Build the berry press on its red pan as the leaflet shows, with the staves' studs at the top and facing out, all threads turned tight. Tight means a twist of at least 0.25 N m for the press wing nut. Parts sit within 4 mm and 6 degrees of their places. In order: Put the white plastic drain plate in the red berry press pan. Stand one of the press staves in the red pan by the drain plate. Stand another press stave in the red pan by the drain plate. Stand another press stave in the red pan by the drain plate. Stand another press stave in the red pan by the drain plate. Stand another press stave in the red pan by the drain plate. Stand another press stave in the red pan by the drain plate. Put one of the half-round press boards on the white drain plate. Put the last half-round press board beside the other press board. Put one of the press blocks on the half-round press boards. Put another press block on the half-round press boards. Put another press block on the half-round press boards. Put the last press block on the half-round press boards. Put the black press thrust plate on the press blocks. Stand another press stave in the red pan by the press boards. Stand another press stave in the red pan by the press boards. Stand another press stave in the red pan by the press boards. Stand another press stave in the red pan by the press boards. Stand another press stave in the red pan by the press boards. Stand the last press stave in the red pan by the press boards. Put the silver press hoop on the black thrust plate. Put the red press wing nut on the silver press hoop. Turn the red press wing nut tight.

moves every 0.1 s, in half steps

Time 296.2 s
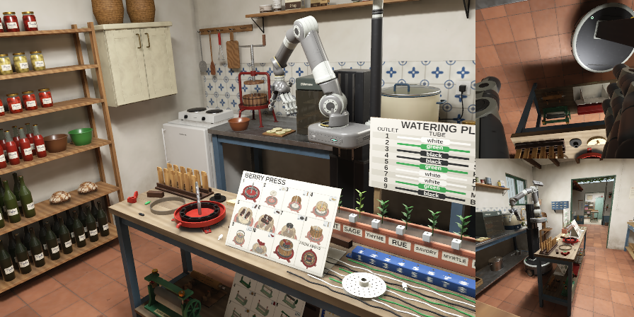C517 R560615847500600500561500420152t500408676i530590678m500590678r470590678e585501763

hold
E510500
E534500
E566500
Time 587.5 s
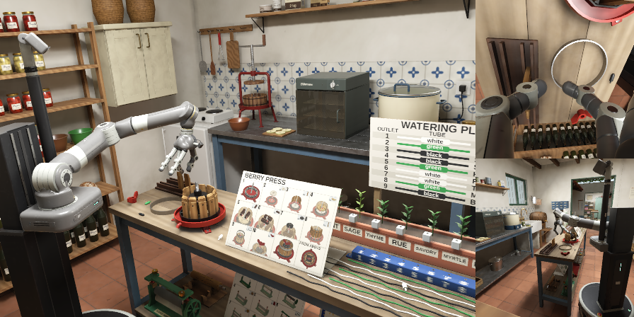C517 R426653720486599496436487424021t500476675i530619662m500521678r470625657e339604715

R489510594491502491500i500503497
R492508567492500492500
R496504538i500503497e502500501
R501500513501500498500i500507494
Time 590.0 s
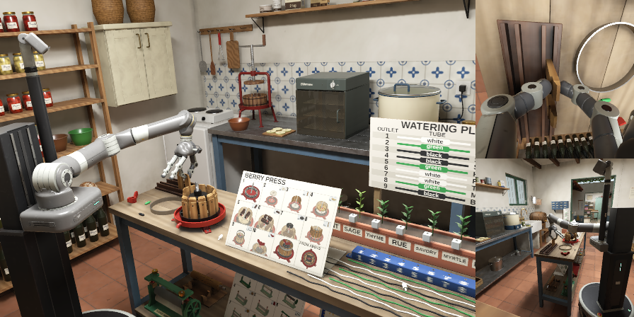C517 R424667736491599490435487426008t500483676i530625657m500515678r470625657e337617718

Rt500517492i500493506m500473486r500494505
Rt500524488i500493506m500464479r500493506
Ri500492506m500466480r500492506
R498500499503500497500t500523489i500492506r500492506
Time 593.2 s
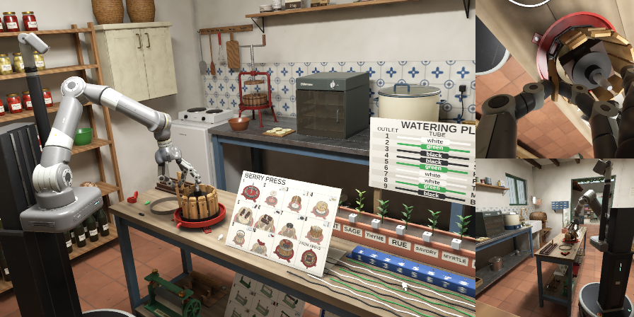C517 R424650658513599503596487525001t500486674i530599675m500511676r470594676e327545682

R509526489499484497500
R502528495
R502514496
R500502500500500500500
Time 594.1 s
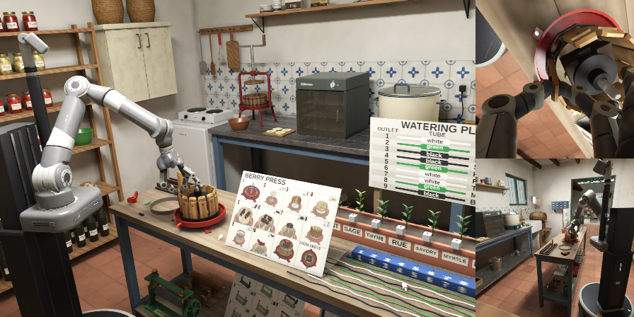C517 R425657656513599504594486532001t500486674i530599675m500511676r470594676e331546681

R500516500
R502516501e509510510
R504518502
R505520502
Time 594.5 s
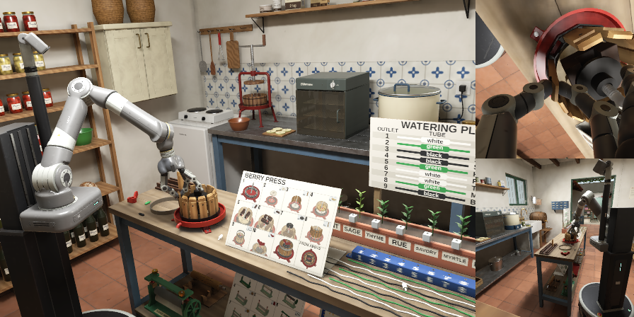C517 R425660657513599504594487532001t500486674i530599675m500511676r470594676e333548683

R507520503
hold
R502502501
hold
hold
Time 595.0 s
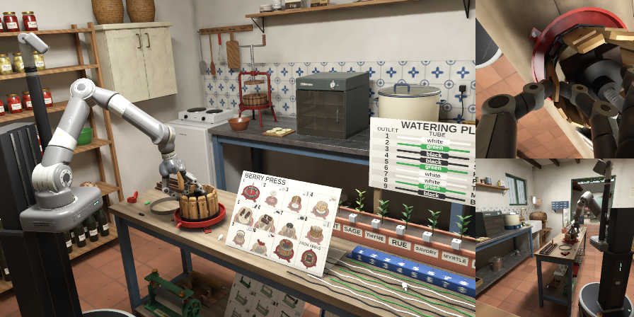C517 R426663657513599504594487532001t500486674i530599675m500511676r470594676e335549684

Rt500517492m500474486
Rt500506498m500491497
Rt500499500m500501500
Rt500498500m500501500
Rt500496500m500502499
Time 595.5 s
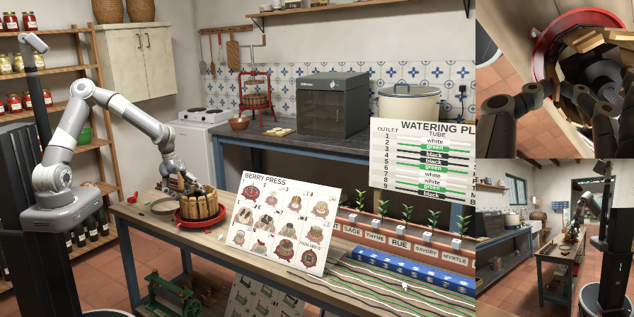C517 R426663657513599504594487532006t500485674i530599675m500514677r470594676e335549683

R500502500t500495500m500503499
Rt500492501i500512492m500506500r500513493
Rt500492501i500518488m500506501r500522488
Rt500496501i500519487
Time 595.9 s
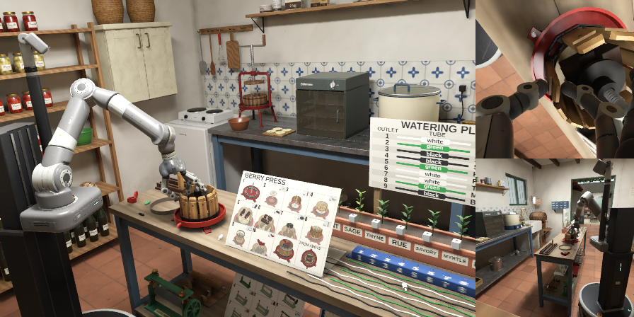C517 R426663657513599504594486532019t500477675i530612667m500520677r470610668e335549684

Rt500498501i500514490m500502501r500513492
R500496500i500508493m500501501r500511492
R500476500i500505496r500509493
R500456500i500502498
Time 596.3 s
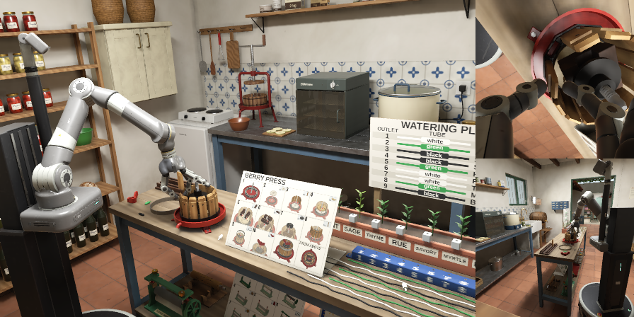C517 R427660657513599504594486532022t500476676i530621660m500521678r470623658e334548683

R498450504502500501500i500505496
R499454513e482488492
R497468527503496503500i500502498e486494496
R494486543507492505500e493496497
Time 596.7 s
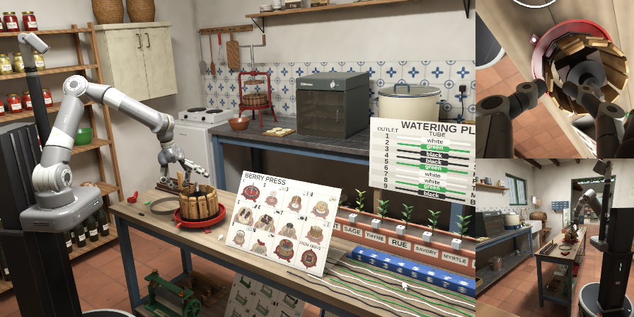C517 R426651662512599507593487533022t500476676i530625657m500521678r470624658e330545680

R492498558508488506500e499498497
R490502572510486507500
R487506593511484509500
R486506610515480511500e510508507
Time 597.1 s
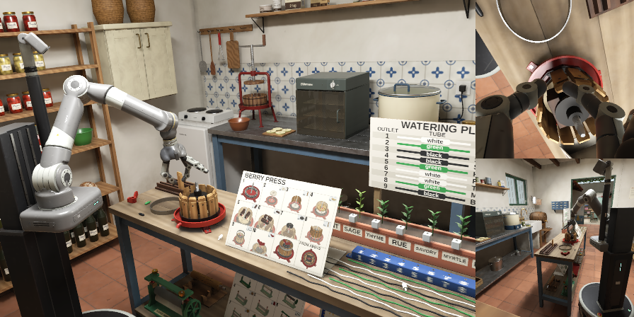C517 R423652680504599515590489543022t500476676i530624657m500521678r470624658e330545680

R485506618516478514500e515514511
R482506619516478514500e520516513
R482506619516480514500e525520518
R484508620515480515500e529526519
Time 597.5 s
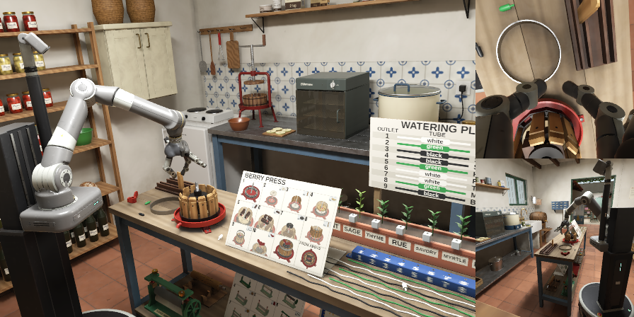C517 R419653707491596525582493556022t500476676i530624657m500521678r470624658e334549684

R486508621513478515500e534532522
R487508619513478515500e538536523
R484506615515478515500e540540524
R485506607513480515500e540544524
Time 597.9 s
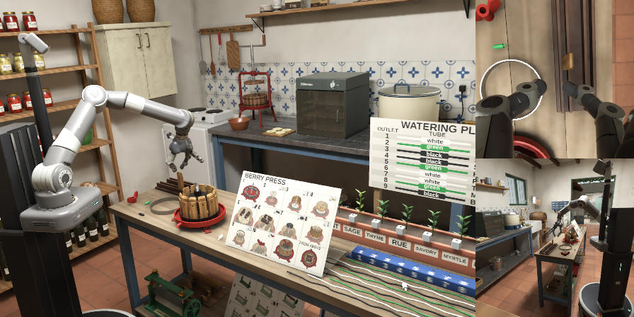C517 R416654731477592530573496568022t500476676i530624657m500521678r470624658e341557689

R491506586510486511500
R495504557508490508500
R498502525
R499500506
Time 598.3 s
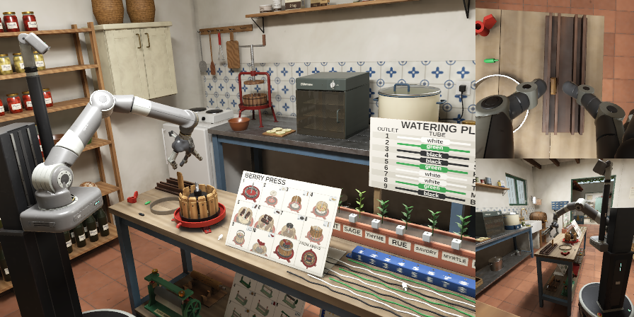C517 R414655744468589532567497574022t500476676i530624657m500521678r470624658e347563692

hold
R501500498502500501500
R501500498
R501504498
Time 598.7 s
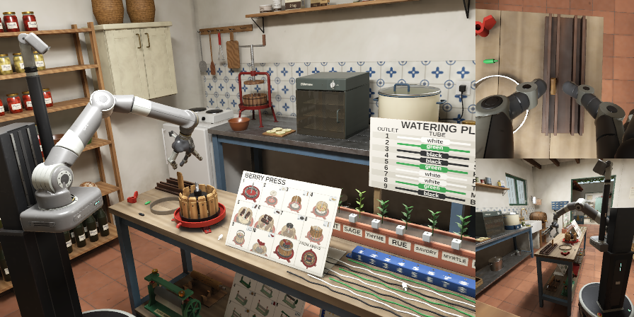C517 R414655744468589533567497574022t500476676i530624657m500521678r470624658e347563692

R498524499
R501546498
R501552498
R500544500e502520514
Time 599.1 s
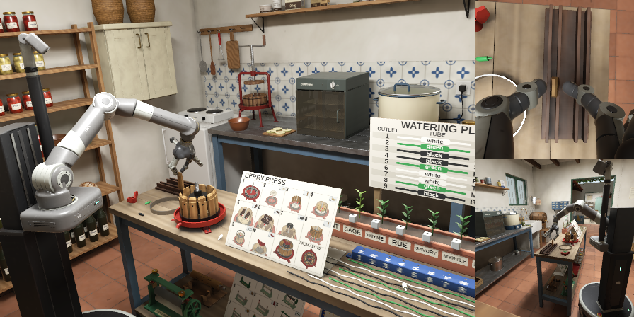C517 R414664744468589533567497574022t500476676i530624657m500521678r470624658e349566694

R500524500
hold
hold
R498498499
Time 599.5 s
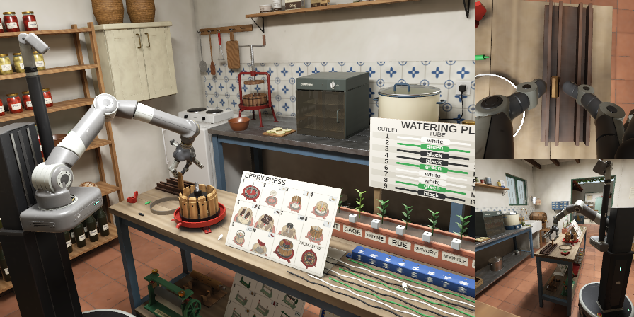C517 R414667744468589533567497574022t500476676i530624657m500521678r470624658e349568695

Rt500504500m500496500
Rm500495500
Rt500504500m500495500
Rt500504500m500495500
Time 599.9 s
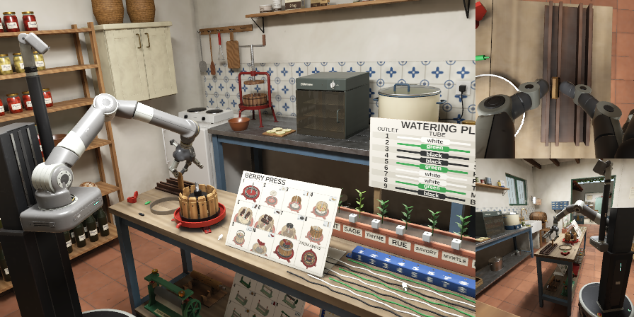C517 R414667744468589533567497574013t500480676i530624657m500517678r470624658e349568695

Rt500504500m500495500
Rt500504500m500495500
Rt500504500m500495500
Rt500501500m500498500
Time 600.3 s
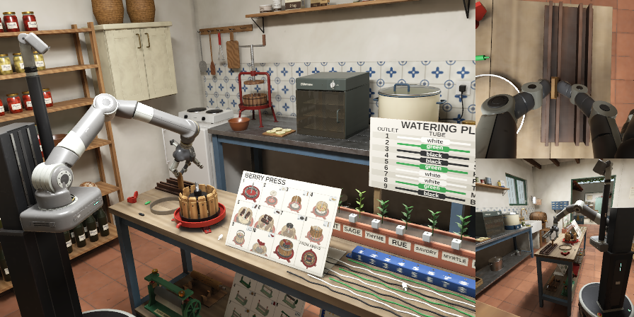C517 R414667744468589533567497574006t500483676i530624657m500512679r470624658e349568695

Rt500508496i500497502m500486493r500499501
Rt500517492i500493506m500472485r500495504
Rt500525487i500493506m500462476r500491507
R500500500503502499500i500492506m500464478r500492506
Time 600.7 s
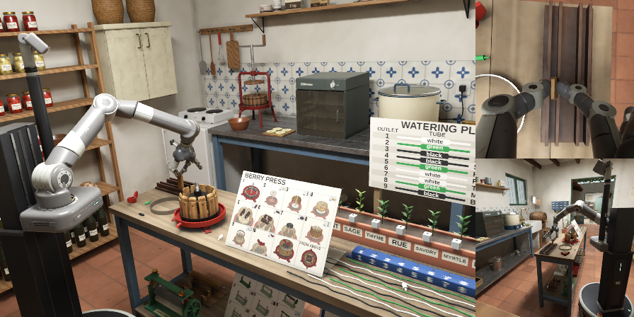C517 R414667744468589533567497574001t500485675i530618663m500510677r470617663e349568695

R500498500503502497500i500492506m500464478r500492506
R501492498i500492506r500492505
R500484500i500492505r500492505
R500482500i500492505r500492505
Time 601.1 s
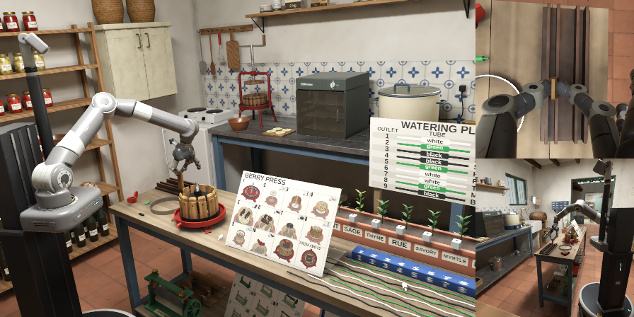C517 R414665744470589534568495573001t500485675i530608670m500510677r470608669e348566694

R498480499i500492505r500492505
R499480497i500492505r500492505
R501480498i500494503r500492504
R500476491500496500500
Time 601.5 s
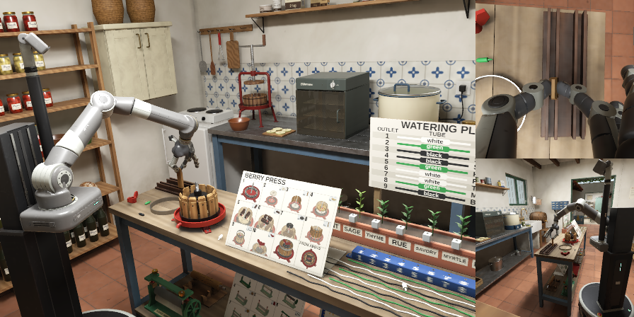C517 R414660744469589534568495574001t500485675i530599675m500510677r470598675e347564693

R495470481500488500500
R491474465500478500500i500497501r500497501e505484485
R490484449500470500500e511486481
R485488425499454502500e519482471
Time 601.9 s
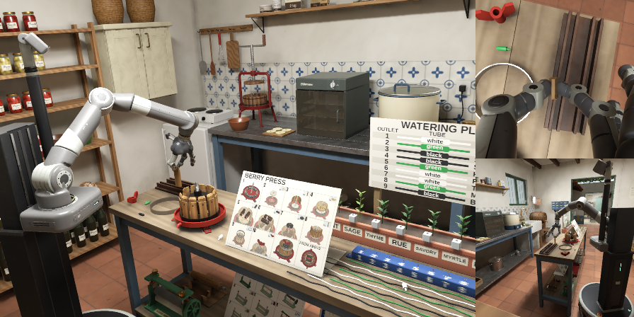C517 R412656735464589528552494585001t500485675i530596676m500510677r470595676e348560689

R482486402499438502500e525478463
R486484389499426502500e525478459
R490482384497420501500e522480460
R497480387496416500500e515482465
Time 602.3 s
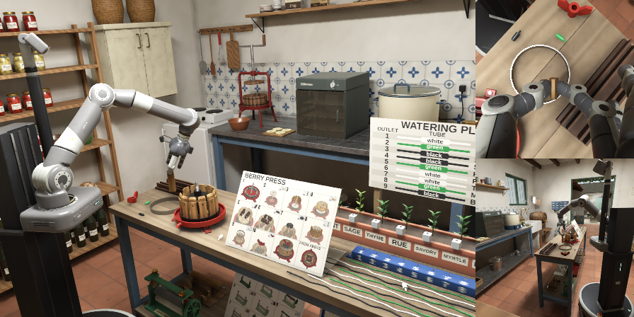C517 R409652710455589504498494600001t500485675i530596676m500510677r470595676e352554680

R505480391496414500500e510484472
R515482397496414500500e506484476
R521482402496416500500e499482478
R530482408496416500500e494482480
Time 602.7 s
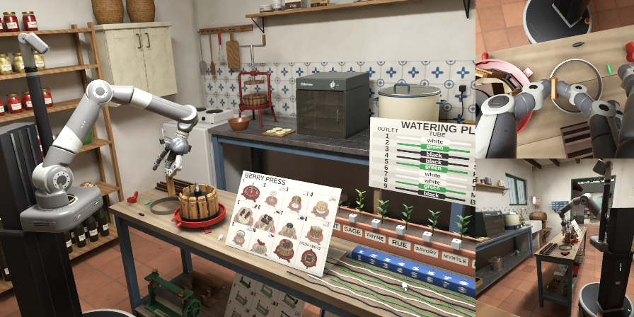C517 R413648687463589475438496578001t500485675i530596676m500510677r470595676e352549673

R537480416496416500500e490480478
R542482429496424500500e487480479
R543490442498434499500e488482482
R535510454498448499500e492490488
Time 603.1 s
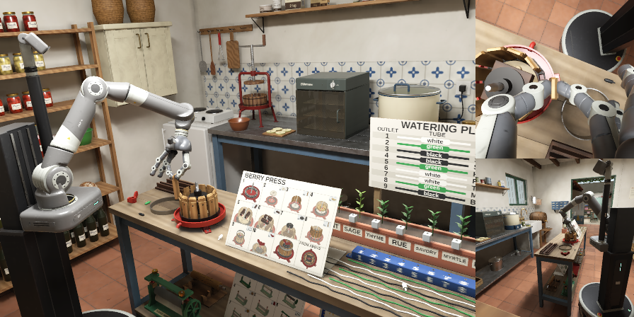C517 R422645671481589459406496535001t500485675i530596676m500510677r470595676e350545668

R527530468498462499500
R515544485498478499500
R507544494499490497500
R501526498
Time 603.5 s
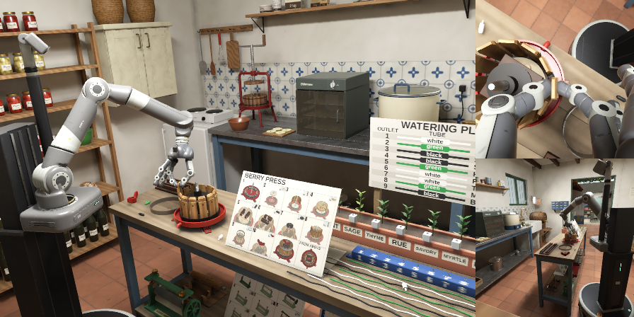C517 R425654668488589456402497521001t500485675i530596676m500510677r470595676e351546668

hold
hold
hold
R507504499502502501500
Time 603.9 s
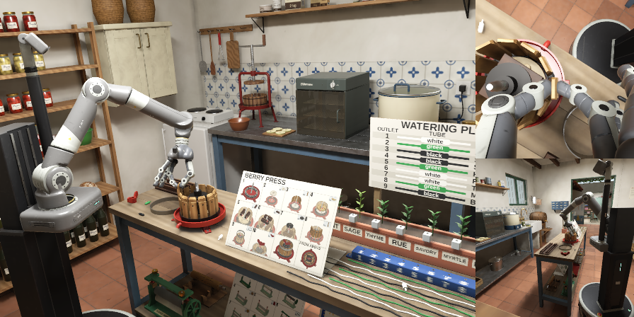C517 R425654668488589456402497521001t500485674i530596676m500510677r470595676e351546668

R512508497502504501500
R508514497
R503516499
R500518500
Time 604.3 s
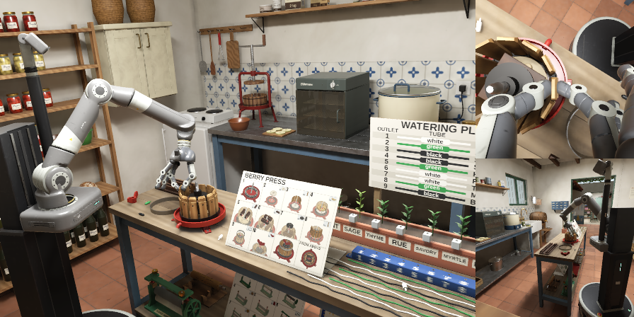C517 R427657668487589457403497523001t500485674i530596676m500510677r470595676e354548669

R500520500
R497524501
R497534501
R498534499
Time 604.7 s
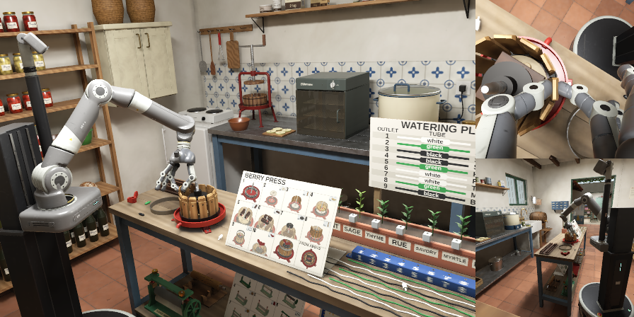C517 R426659668487589457403497523001t500486674i530596676m500511676r470595676e355548670

hold
hold
R501520498
R501510498
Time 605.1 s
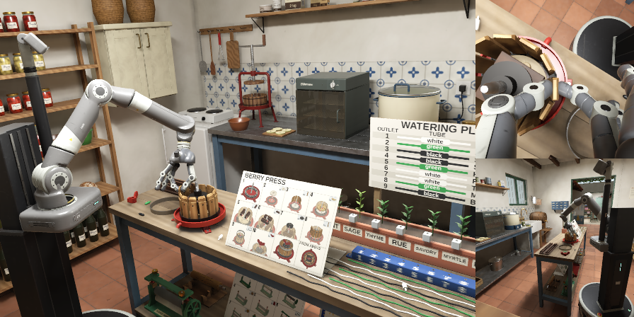C517 R426659668487589457403497523001t500487673i530596676m500511676r470595676e354548670

R501498498
R501488498e492496503
R501478498
R500474500
